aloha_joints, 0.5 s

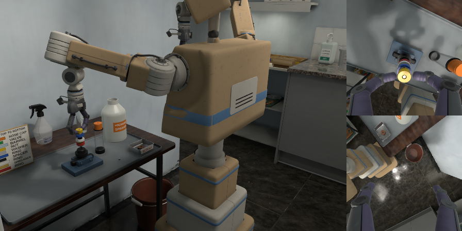R joints 160 22 -136 104 -64 55 -163, 355 -255 401, 0 0 -100, 79 -61 0, 126, tips 0 -74 146, 0 74 147. L joints 110 35 -119 91 -72 14 -101, 434 310 163, 0 0 -100, 41 -91 0, 31, tips 0 25 129, 0 -23 130. Torso joints 455. Base. Camera -536 884 645, 60 -72 -35, -76 -64 2
[1.924, 0.610, -2.072, 1.589, -1.253, 0.250, -1.765, 0.25, 0.000, 0.025, 0.129, 0.000, -0.023, 0.130, 2.787, 0.383, -2.378, 1.822, -1.116, 0.964, -2.849, 1.00, 0.000, -0.074, 0.146, 0.000, 0.074, 0.147, 0.455, 0.000, 0.000, 0.000]

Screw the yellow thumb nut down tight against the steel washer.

[1.918, 0.617, -2.054, 1.583, -1.268, 0.251, -0.598, 0.25, 0.000, 0.025, 0.130, 0.000, -0.024, 0.130, 2.790, 0.382, -2.379, 1.819, -1.118, 0.968, -2.852, 1.00, 0.000, -0.074, 0.146, 0.000, 0.074, 0.147, 0.454, 0.000, 0.000, 0.000]
